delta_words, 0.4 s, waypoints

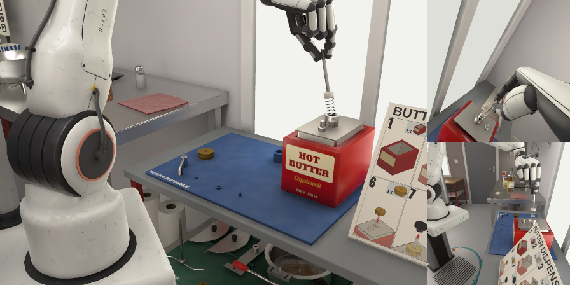R 246 199 994, 33 94 -5, 82 -32 -47, 0, tips 22 55 176, 24 78 178, 9 64 89, -14 61 79, -31 59 72. Base. Camera 552, -1 39 92, 100 3 0

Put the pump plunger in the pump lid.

R right 6 down 2 near 4 tipaway 1 tipleft 2t504514495i502485495m500500500r499500500l501500501 B500500500
